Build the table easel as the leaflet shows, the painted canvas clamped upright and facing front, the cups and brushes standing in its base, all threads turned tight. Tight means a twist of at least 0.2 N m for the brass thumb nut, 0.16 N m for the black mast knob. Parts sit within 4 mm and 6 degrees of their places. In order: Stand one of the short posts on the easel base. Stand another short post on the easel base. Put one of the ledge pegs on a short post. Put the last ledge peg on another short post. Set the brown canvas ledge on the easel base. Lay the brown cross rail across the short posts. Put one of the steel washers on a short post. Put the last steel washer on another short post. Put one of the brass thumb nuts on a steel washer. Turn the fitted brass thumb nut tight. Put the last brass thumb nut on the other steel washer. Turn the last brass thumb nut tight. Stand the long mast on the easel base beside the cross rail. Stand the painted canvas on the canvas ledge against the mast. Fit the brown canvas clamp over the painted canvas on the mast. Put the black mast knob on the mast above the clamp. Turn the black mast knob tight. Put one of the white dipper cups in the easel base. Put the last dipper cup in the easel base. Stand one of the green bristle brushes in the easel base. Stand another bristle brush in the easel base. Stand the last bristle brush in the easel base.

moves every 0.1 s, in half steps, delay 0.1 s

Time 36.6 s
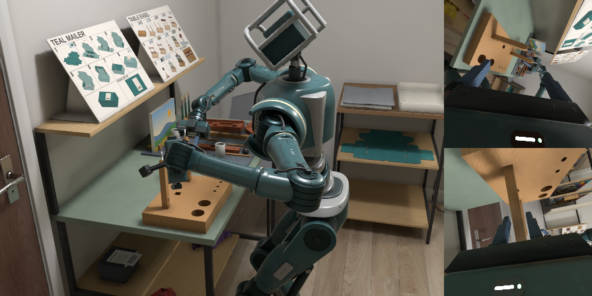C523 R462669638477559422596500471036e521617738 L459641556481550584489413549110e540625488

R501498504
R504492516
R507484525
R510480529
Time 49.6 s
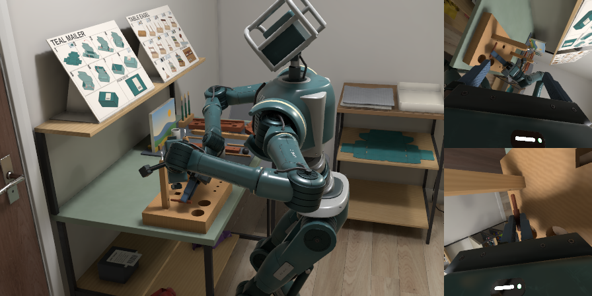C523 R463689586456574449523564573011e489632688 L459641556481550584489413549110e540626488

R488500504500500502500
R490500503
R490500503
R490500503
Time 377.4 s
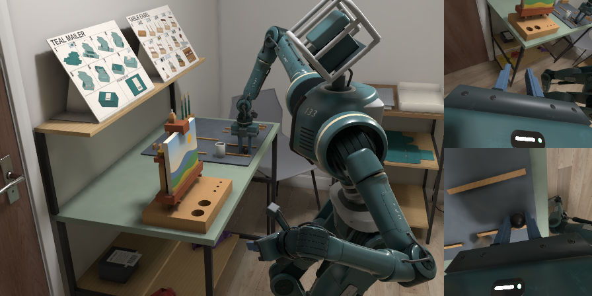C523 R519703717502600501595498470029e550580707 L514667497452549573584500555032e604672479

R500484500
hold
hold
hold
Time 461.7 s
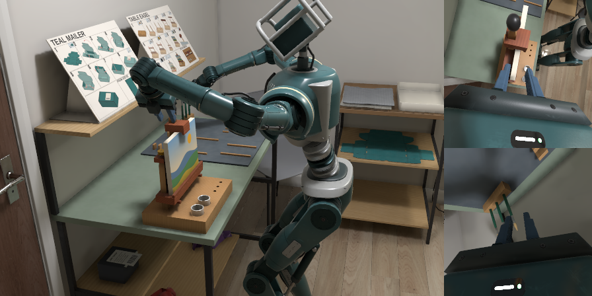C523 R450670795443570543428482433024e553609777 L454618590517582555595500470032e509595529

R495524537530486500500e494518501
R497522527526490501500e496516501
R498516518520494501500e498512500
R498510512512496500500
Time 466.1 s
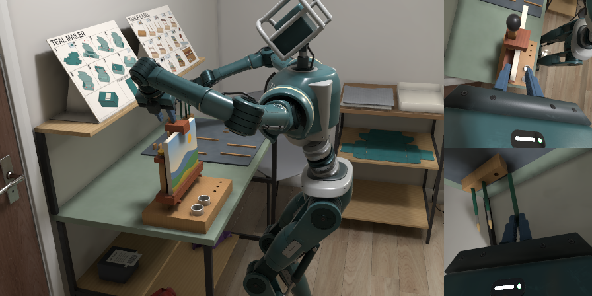C523 R442669797433560543446499416008e550612776 L454618590518582555595500469032e509595528

R505504382496462497500e512486502
R507506382497464496500
R511506382497464496500
R511502382497464496500
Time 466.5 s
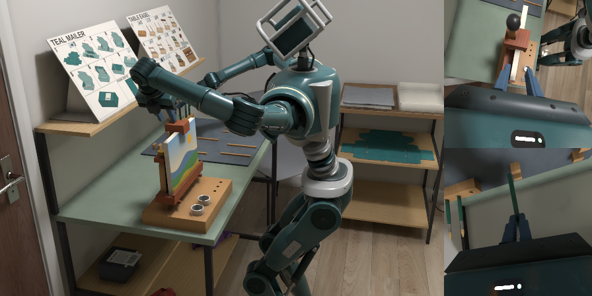C523 R443670772426563523470499405008e553610777 L454618590518582555595500469032e509595529

R515502385498464498500
R517502383498464498500
R519504385498464498500e487490494
R521502384497464496500
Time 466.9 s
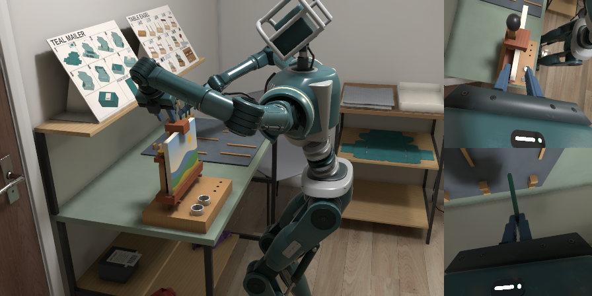C523 R446670747423564502495497400008e553610777 L454618590518582555595500469032e509595529

R525502384498464498500
R527500385498464498500
R529500385496464499500
R529498385496464499500
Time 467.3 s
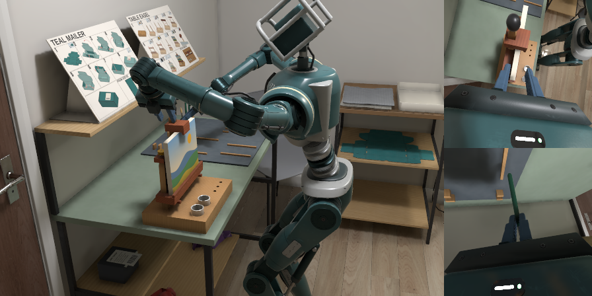C523 R452670723427565481521495402008e549608775 L454618590518582555595500469032e509595529

R533500387498464500500e470488486
R536500388498464500500
R538498388498464500500
R540498388498464498500
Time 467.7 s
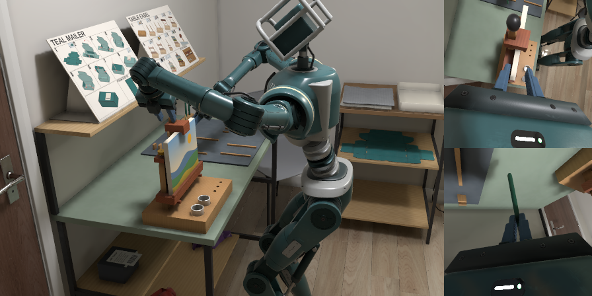C523 R459670698434565461546494411008e543606772 L454618590517582555595500469032e509595529

R544498389496464499500
R544498391496464501500
R546498393496462501500e453488462
R548496393496462501500e450484456
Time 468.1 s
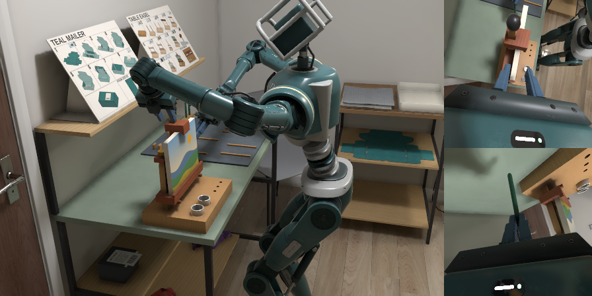C523 R468670675447564444568492427008e533605767 L454618590518582554595500469032e509595528

R555494396496464503500e454486458
R561492399496466503500e456494457
R564488403498468502500e458498457
R560486403498472502500e455502451
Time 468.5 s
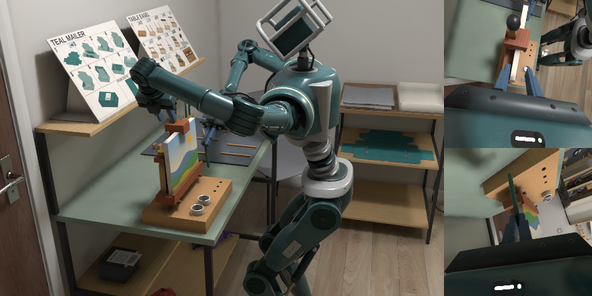C523 R480668653463562430584491447008e523602757 L454618590518582554595500469032e509595529

R553486400497474504500e453508446
R543486398497476506500e449516436
R518494395499480508500
R497502398500484512500
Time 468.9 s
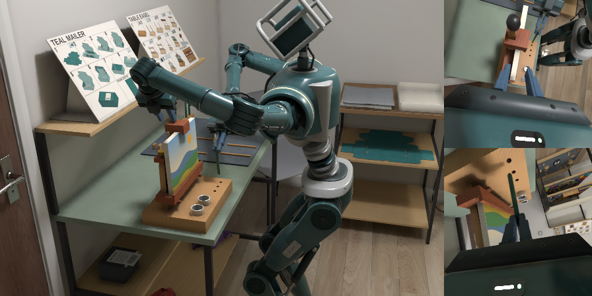C523 R490665632474559424593494464008e513604745 L454618590517582554595500469032e509595529

R488514423497490510500
R490522455499494506500
R493520479
R494514489
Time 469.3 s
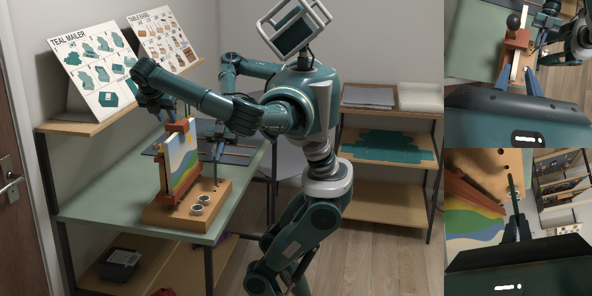C523 R488668617476558422596499470008e504610732 L454618590518582554595500469032e509595529

R497508494
R500504498
R500502500
hold
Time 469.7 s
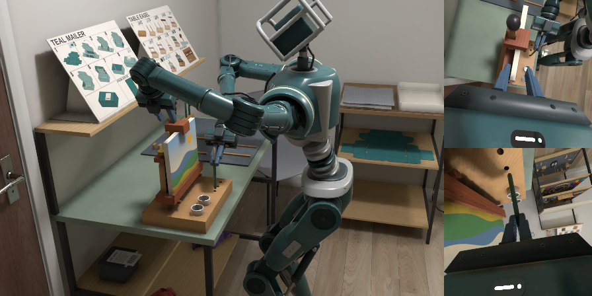C523 R488670616476558422596499470008e504612730 L454618590517582555595500469032e509595529

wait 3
R498502500500498500500
R498506502502498500500
R496510503504498499500
R496512503
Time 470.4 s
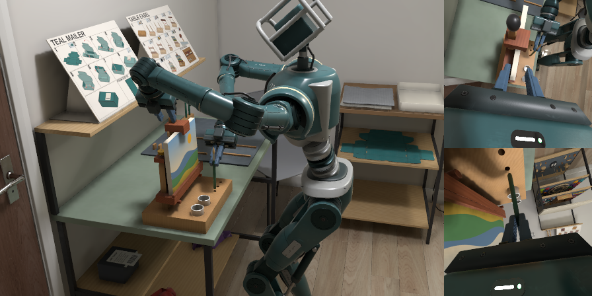C523 R487671616477558422596499471008e504611730 L454618590518582555595500469032e509595529

R498510500502500500500
R500510500502500500500
R500510500
R500512500
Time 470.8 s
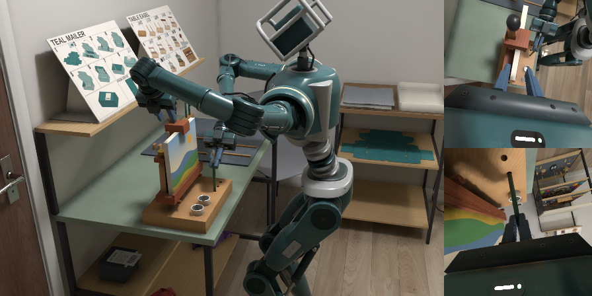C523 R487673617477560423596500472008e503611729 L454618590518582555595500469032e509595529

R500512502
R500512502
R498510500
R498510500
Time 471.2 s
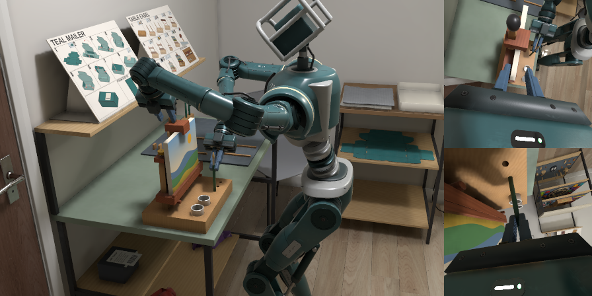C523 R487675617478560423596500472008e503613729 L454618590517582555595500469032e509595529

R500512500
R500512500
R500512500
R500510500
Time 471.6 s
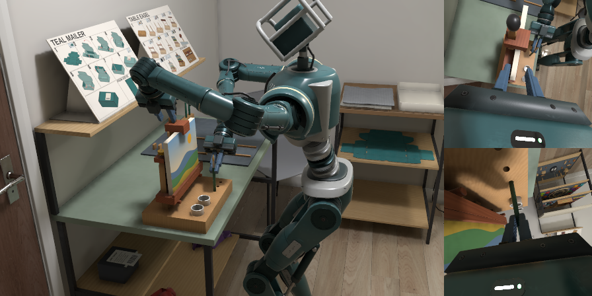C523 R487678617478560423596500472008e503616729 L454618590517582555595500469032e509595529

R500510500
R498510500
R500512500
R500512500
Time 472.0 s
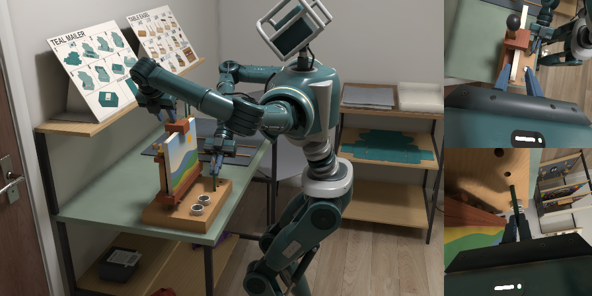C523 R487680617478560423596500472008e503618729 L454618590517582555595500469032e509595529

R500510500
R500510500
R500508500
hold
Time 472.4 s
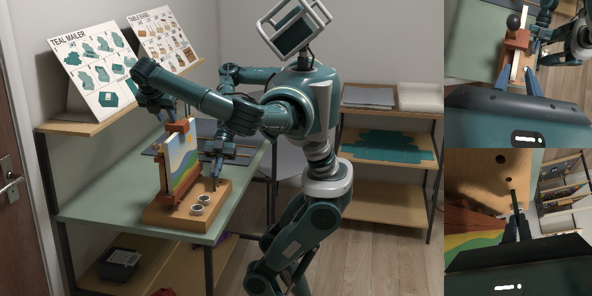C523 R487682617478560423596500472008e503620729 L454618590517582555595500469032e509595529

hold
R500502500500500500516
hold
hold
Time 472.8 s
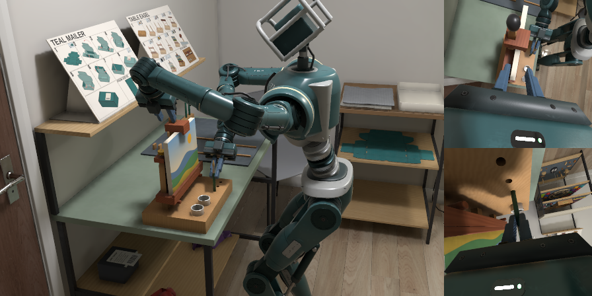C523 R487683617478560423596500472013e503621729 L454618590517582555595500469032e509595529

hold
R500500500
hold
R501494508
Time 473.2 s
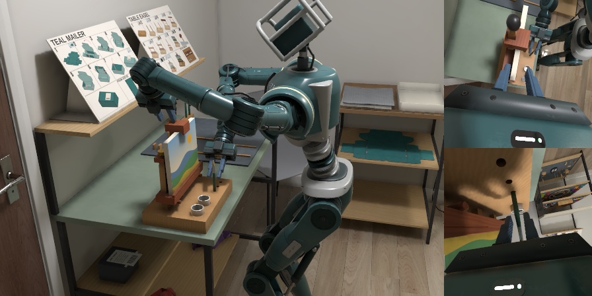C523 R487683617478560423596500472024e503621729 L454618590518582555595500469032e509595529

R507484519
R510476531
R508474533
R507480525
